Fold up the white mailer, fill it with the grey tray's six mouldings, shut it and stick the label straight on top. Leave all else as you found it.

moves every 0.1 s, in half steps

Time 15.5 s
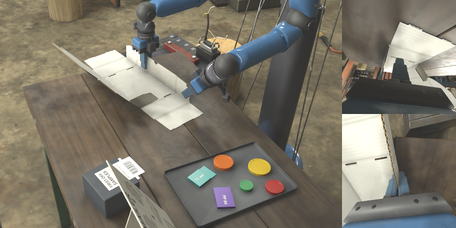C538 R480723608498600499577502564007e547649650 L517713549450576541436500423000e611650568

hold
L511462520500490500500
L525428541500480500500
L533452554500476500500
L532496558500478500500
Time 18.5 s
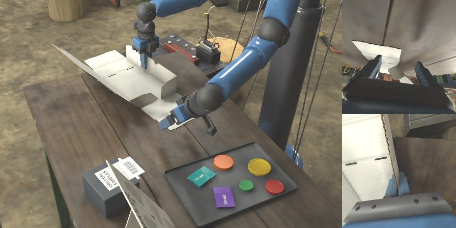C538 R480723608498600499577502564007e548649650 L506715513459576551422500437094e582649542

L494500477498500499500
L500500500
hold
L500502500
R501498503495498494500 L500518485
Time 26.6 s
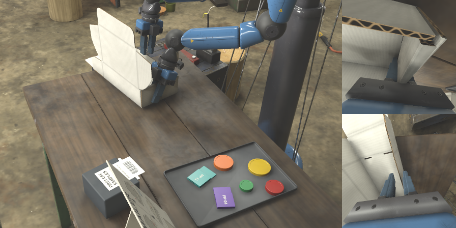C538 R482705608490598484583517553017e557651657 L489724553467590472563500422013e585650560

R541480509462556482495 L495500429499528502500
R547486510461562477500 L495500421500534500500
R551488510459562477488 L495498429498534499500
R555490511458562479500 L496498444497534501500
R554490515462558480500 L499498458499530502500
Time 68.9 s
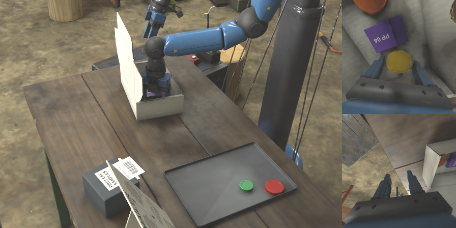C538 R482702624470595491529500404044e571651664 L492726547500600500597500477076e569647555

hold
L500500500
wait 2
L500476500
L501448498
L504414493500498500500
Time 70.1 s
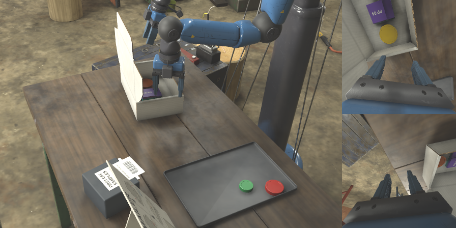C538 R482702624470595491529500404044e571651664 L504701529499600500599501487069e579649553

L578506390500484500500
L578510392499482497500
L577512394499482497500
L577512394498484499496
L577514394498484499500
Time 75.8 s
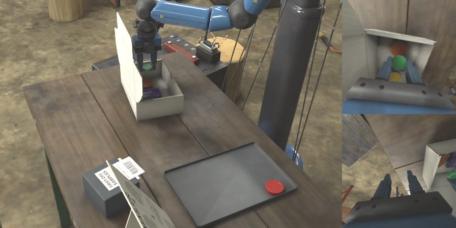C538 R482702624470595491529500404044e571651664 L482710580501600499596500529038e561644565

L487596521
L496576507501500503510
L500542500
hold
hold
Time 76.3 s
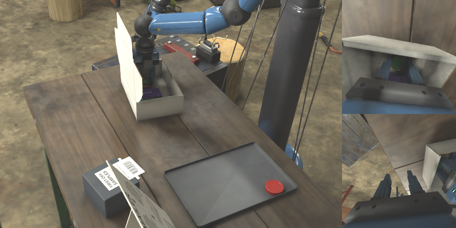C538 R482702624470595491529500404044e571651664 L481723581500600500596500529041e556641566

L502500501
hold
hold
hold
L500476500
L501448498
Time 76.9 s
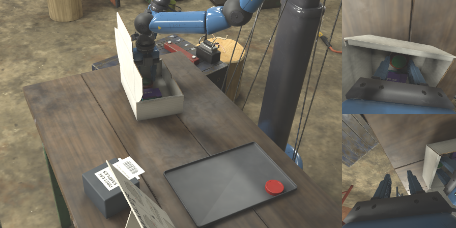C538 R482702624471595491529500404044e571651664 L481721581500600500596500529048e557642566

L507416492
L519398479500498500503
L539424449
L560464420501496498504
L573490406501494498500
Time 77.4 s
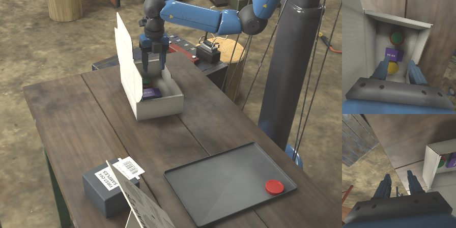C538 R482702624471595491529500404044e571651664 L489701571499600500595501531052e569647561

L578500399499494497500
L581502393499494497500
L584500392500494500504
L584500392498494499500
L584502392498494499500
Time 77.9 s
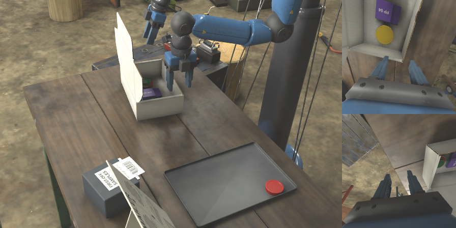C538 R482702624470595491529500404044e571651664 L514701539499600500593501537056e590651557

L581504393499494497500
L581506395499494497504
L579508395498494499500
L581510395498494499500
L581512395498492499500
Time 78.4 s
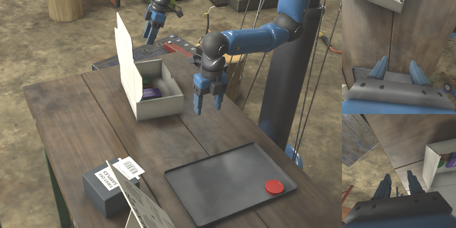C538 R482702624470595491529500404044e571651664 L536703510499600501591501542060e598651559

L581514395499494497504
L581516395499494497500
L579516395498494499500
L579516395498494499500
L581516395499494497504
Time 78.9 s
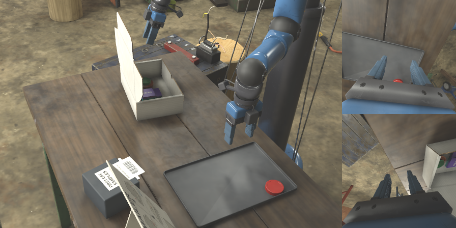C538 R482702624470595491529500404044e571651664 L557707481499600501588501548068e594651554

L581518395497494497500
L581518395496494499500
L581518395498494499500
L574516404501494498500
L546510441
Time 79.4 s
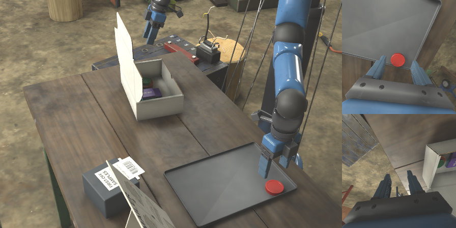C538 R482702624470595491529500404044e571651664 L578712455499600501585500553068e592648534

L517502478
hold
hold
L499500502498500499500
hold
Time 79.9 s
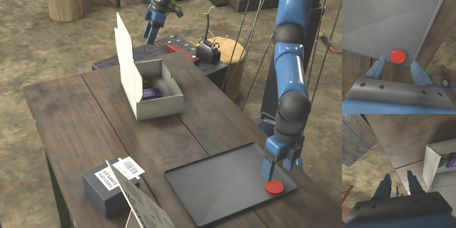C538 R482702624470595491529500404044e571651664 L579712454500600500585500552068e592647532

L501506498
L504534495
L505564491
L504564493
L501546498
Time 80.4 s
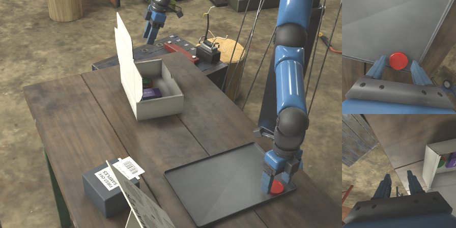C538 R482702624470595491529500404044e571651664 L580724452500600500585500552068e592646529

L499524502
L500506500
hold
L500498500500500500468
hold
L500500500
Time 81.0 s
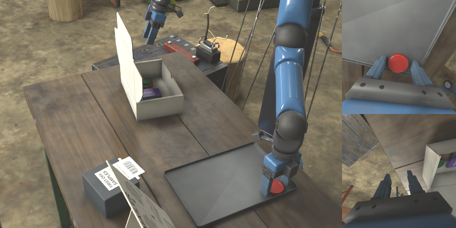C538 R482702624470595491529500404044e571651664 L579726452500600500585500552068e592646528

hold
hold
hold
hold
hold
L488468511
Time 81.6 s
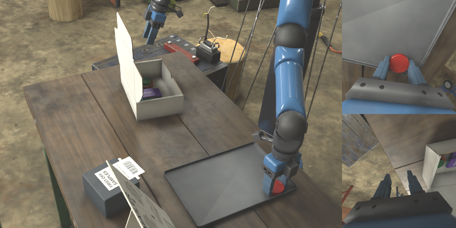C538 R482702624470595491529500404044e571651664 L579726452500600500585500552050e592646529

L475440526500502500500
L460444546500506500500
L445460562500508500500
L433470573500508500500
L427474580502506501500
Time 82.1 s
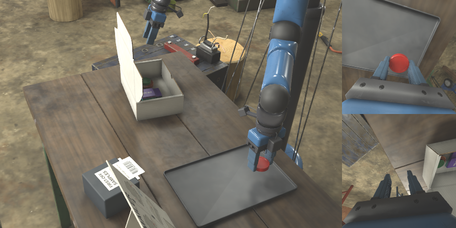C538 R482702624470595491529500404044e571651664 L567713466500600499588500548050e592650542

L421474586502506501500
L415476593502508501500
L411478598502508501500
L408478601501506503500
L408480601501506503500
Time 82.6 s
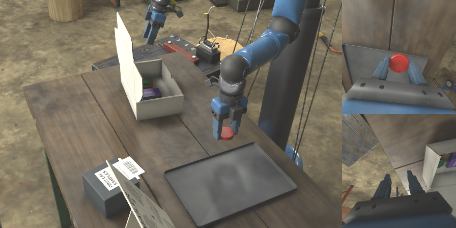C538 R482702624470595491529500404044e571651664 L543706491500600499591500543050e593651554

L407482603502508501500
L405484602502508501500
L406484599502506501500
L411486596502506501500
L414490595502508501500
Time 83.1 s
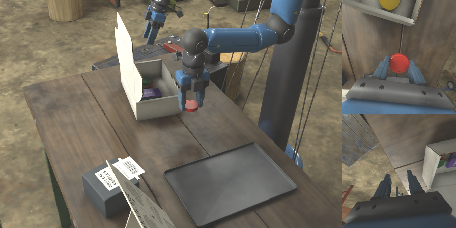C538 R482702624470595491529500404044e571651664 L520702516500600499593500537050e589651554

L412494594501508503500
L415498593501506503500
L420504588502506501500
L428518578502506501500
L447560555502504501500
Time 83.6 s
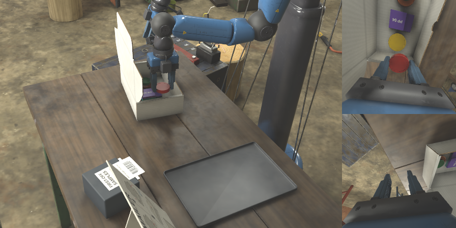C538 R482702624470595491529500404044e571651664 L496703543500600499595500530050e574648555

L469596532
L487594515501502503500
L497572503499502502510
L500540500499500502500
hold
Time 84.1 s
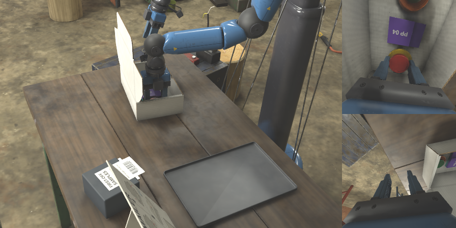C538 R482702624470595491529500404044e571651664 L491724547500600500596500529050e569647555

L502500501
hold
hold
hold
hold
L500454500
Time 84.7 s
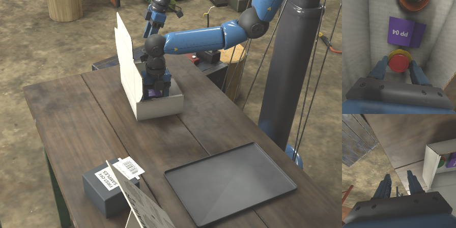C538 R482702624470595491529500404044e571651664 L492723547500600500596500529060e569647555

L502406501500500500480
L511392504
L521404507
L515442505
L508482502
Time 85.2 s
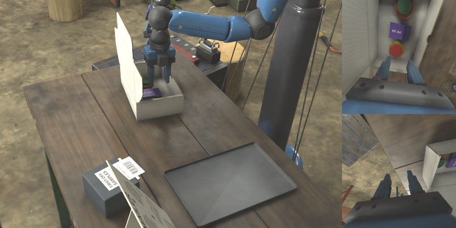C538 R482702624470595491529500404044e571651664 L495700548499600500596501529040e574648556

hold
hold
hold
hold
hold
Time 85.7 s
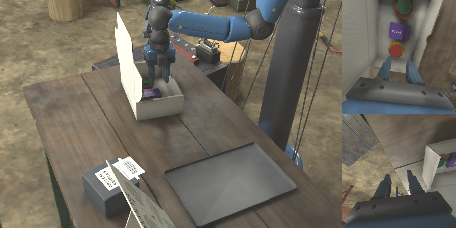C538 R482702624470595491529500404044e571651664 L495700548500600500596500529040e574648556

R484492491496482507500 L507494445497530503503
R467486484490462512504 L512488395494562506504
R462486480490458513500 L510486394491574508500
R462486480490458513506 L501484416489580509504
R464484480488456513500 L491484441487588508500
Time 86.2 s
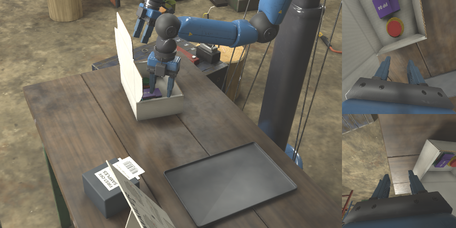C538 R473698619467590472560497420050e568651662 L496697526491600496594507467046e577649552

R464484482488456513500 L483482459487596508503
R466486483489458515500 L479482466486600510500
R466486483489458515504 L478482468486598510500
R466484481490458513500 L480480471486598510500
R466482481490458513500 L479480473488598511505
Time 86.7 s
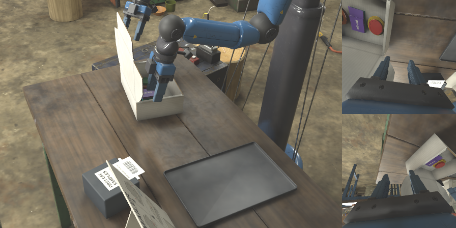C538 R463694614472581449587500451054e559651660 L490692517478597498528505404054e576648549

R468484482490456513500 L479480474487600508500
R467484484490456513504 L478480476487600508503
R467484484488458513500 L477480480488598511500
R467484484488458513500 L479480481488598511500
R469484484490458513500 L478480483486600510500
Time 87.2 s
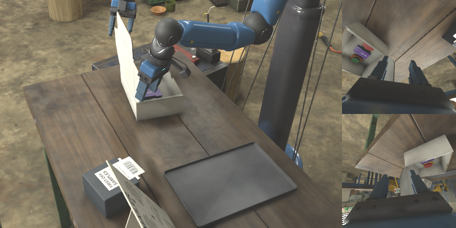C538 R455690610485573433599508487058e543649659 L485687511473596510445493417057e570646543

R473486487490460513500 L478480485487592508500
R484492491493476508500 L487488490492556506500
R495496496 L497496497497520501503
hold
hold
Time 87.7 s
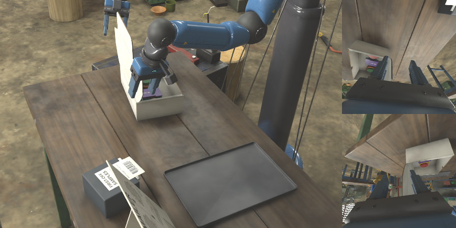C538 R451688608494568427599514505058e534646658 L482684509475595517415486450057e564643539

R501500503500500500500
hold
hold
R500500500
hold
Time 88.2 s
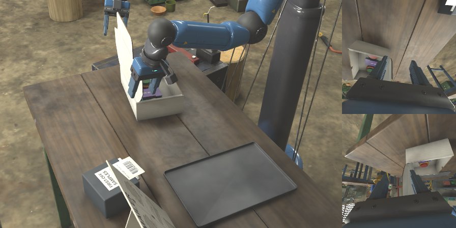C538 R451688608494568427599514505058e534646658 L482685509475595517415486449060e564643539

hold
hold
hold
L513498504504482501500
L524498510506466502500
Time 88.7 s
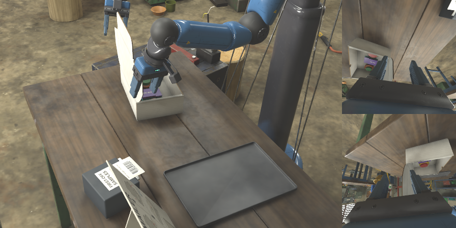C538 R451688608494569427599514505058e534646658 L483684509474595516418487444060e566644540

L519500508504476501500
hold
L502500501
hold
hold
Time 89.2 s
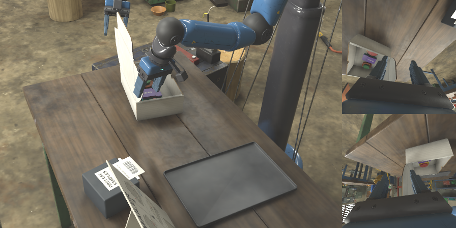C538 R451688608494568427599514505058e534646658 L485684510471595515424487436060e569645542

hold
R511502470500502500492 L489502528500498500490
R524504444500502500476 L481506553500498500474
R529504453500498500500 L491506550
R527502475501496498466 L506504535498504499462
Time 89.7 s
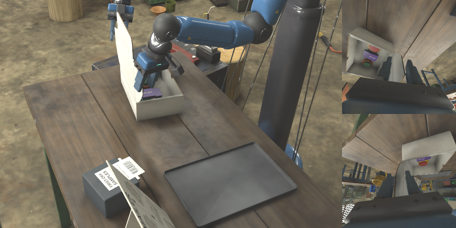C538 R456689599495569428599513505028e537647656 L483686519472595514425487436032e570646545

R523502493 L514502523501506498500
R518502502501498498500 L515502511
R513502500 L511502505501500498500
R504500499
hold
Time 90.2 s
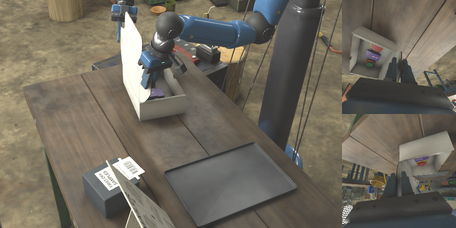C538 R459690599496569428599512506016e540648656 L486686522473595515423488437015e572647546

R500500500500500500484 L500500500500500500484
hold
hold
hold
hold
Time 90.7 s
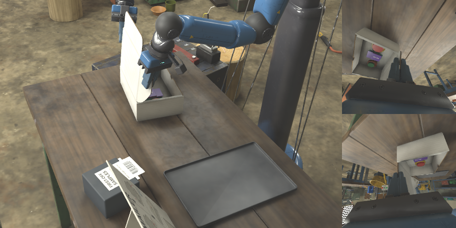C538 R459690599496569428599512507003e540648656 L485686522473595515423488437007e572647546

hold
hold
hold
R514502502495530503500 L510500507503472505500
R531506501490562505500 L522504517505446510500
R541506496487576507500 L527504527507434513500
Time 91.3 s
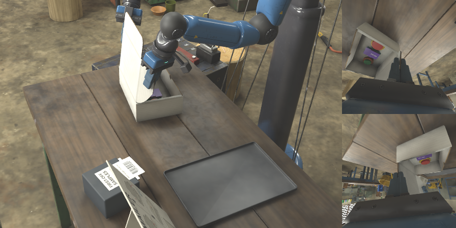C538 R462691598479566428598513484002e552650658 L487687523468594511438487423006e578649550

R542506492486578504500 L526504531509430511500
R536506490486570504500 L518504529511438512500
R525506487488558505500 L507506523509450511500
R515506486491546503500 L501506517508458509500
R510506487491538501500 L500506515508466507500
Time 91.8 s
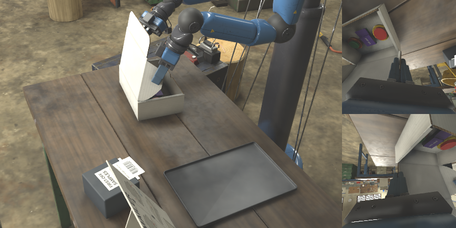C538 R470692596440557445572510432002e576650667 L492688530457590497485490402006e592651557

R512504489491534501500 L503504516506470506500
R514502490491532501500 L505502516506470506500
R512502487491532501500 L503502516508470507500
R510500487491534501500 L502502515508470507500
R509502484491538501500 L499504516508468507500
